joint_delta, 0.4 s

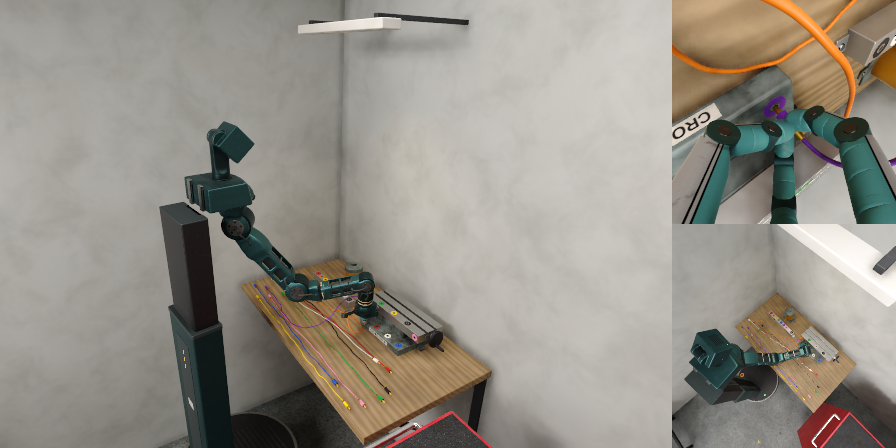R joints 39 32 71 3 -103 -76, 534 -232 909, 54 42 -73, 58 44 69, 0, tips 0 1 145, 10 5 150, -9 5 151. Torso joints 734. Base. Camera -559 -1319 1940, 59 71 -37, 77 -64 2

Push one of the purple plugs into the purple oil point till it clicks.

R501499477500523498547t500522482i460477457m541477455 B500500500
